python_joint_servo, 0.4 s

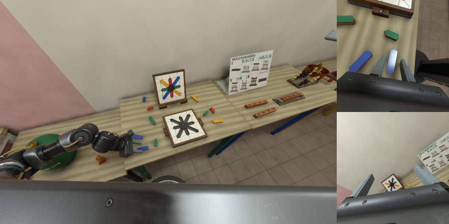R joints 59 117 -35 144 -21 -10 -33, 420 -413 1367, 95 26 -16, 18 -90 -41, 110. L joints 23 51 -52 128 -57 -29 -122, 342 170 845, 17 -55 -82, -96 -29 0, 39. Torso joints 801. Base. Head 1 53. Camera 123 1 1488, 60 1 -80, 2 -100 0
right.servo_j([1.036, 2.044, -0.615, 2.510, -0.371, -0.169, -0.581])
right.gripper.move(0.110)
left.servo_j([0.402, 0.890, -0.912, 2.231, -0.989, -0.504, -2.124])
left.gripper.move(0.039)
torso.move(0.801)
base.move(0.000, 0.000, 0.000)
head.move(0.017, 0.933)

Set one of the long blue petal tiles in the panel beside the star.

left.servo_j([0.391, 0.874, -0.916, 2.208, -0.976, -0.512, -2.150])
